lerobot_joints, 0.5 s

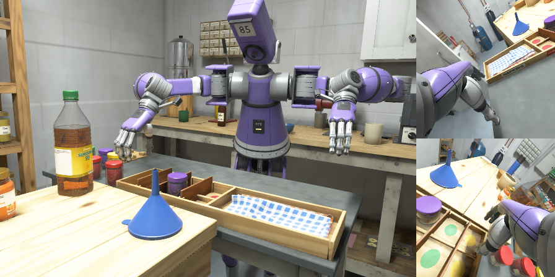R joints 110 54 -82 94 54 -72 60, 619 -285 119, 0 0 -100, 96 -29 0, 70, tips 15 5 124, 21 89 126, 3 89 125, -12 90 122. L joints 119 78 -88 126 62 -63 49, 492 268 162, 9 -1 -100, -99 11 -9, 96, tips 15 12 123, 21 -106 124, 4 -106 125, -12 -107 121. Torso joints 416. Base. Camera 1385 151 333, -94 -27 -18, -28 96 3
{"right_j1.pos": 109.7, "right_j2.pos": 54.2, "right_j3.pos": -82.0, "right_j4.pos": 93.9, "right_j5.pos": 54.1, "right_j6.pos": -72.1, "right_j7.pos": 60.4, "right_grip.pos": 73, "right_thumb_x.pos": 15.0, "right_thumb_y.pos": 4.8, "right_thumb_z.pos": 124.3, "right_index_x.pos": 21.4, "right_index_y.pos": 89.4, "right_index_z.pos": 125.6, "right_middle_x.pos": 3.5, "right_middle_y.pos": 89.5, "right_middle_z.pos": 125.3, "right_ring_x.pos": -12.4, "right_ring_y.pos": 89.6, "right_ring_z.pos": 121.5, "left_j1.pos": 118.9, "left_j2.pos": 78.1, "left_j3.pos": -87.9, "left_j4.pos": 126.4, "left_j5.pos": 62.1, "left_j6.pos": -62.6, "left_j7.pos": 48.7, "left_grip.pos": 100, "left_thumb_x.pos": 15.3, "left_thumb_y.pos": 12.1, "left_thumb_z.pos": 123.0, "left_index_x.pos": 21.1, "left_index_y.pos": -106.2, "left_index_z.pos": 124.0, "left_middle_x.pos": 4.1, "left_middle_y.pos": -106.3, "left_middle_z.pos": 125.2, "left_ring_x.pos": -12.3, "left_ring_y.pos": -107.2, "left_ring_z.pos": 121.4, "t1.pos": 416.2, "forward.pos": 0.0, "left.pos": 0.0, "turn_left.pos": 0.0}

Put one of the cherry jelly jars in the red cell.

{"right_j1.pos": 106.8, "right_j2.pos": 67.0, "right_j3.pos": -80.9, "right_j4.pos": 94.6, "right_j5.pos": 58.2, "right_j6.pos": -64.2, "right_j7.pos": 50.5, "right_grip.pos": 73, "right_thumb_x.pos": 15.0, "right_thumb_y.pos": 4.5, "right_thumb_z.pos": 124.4, "right_index_x.pos": 21.3, "right_index_y.pos": 89.9, "right_index_z.pos": 125.6, "right_middle_x.pos": 3.5, "right_middle_y.pos": 88.9, "right_middle_z.pos": 125.3, "right_ring_x.pos": -12.3, "right_ring_y.pos": 89.8, "right_ring_z.pos": 121.5, "left_j1.pos": 119.1, "left_j2.pos": 78.1, "left_j3.pos": -87.9, "left_j4.pos": 126.4, "left_j5.pos": 62.2, "left_j6.pos": -62.7, "left_j7.pos": 48.7, "left_grip.pos": 100, "left_thumb_x.pos": 15.2, "left_thumb_y.pos": 11.8, "left_thumb_z.pos": 123.2, "left_index_x.pos": 21.0, "left_index_y.pos": -106.1, "left_index_z.pos": 124.0, "left_middle_x.pos": 4.1, "left_middle_y.pos": -106.5, "left_middle_z.pos": 125.2, "left_ring_x.pos": -12.2, "left_ring_y.pos": -107.3, "left_ring_z.pos": 121.4, "t1.pos": 415.7, "forward.pos": 0.0, "left.pos": 0.0, "turn_left.pos": 0.0}
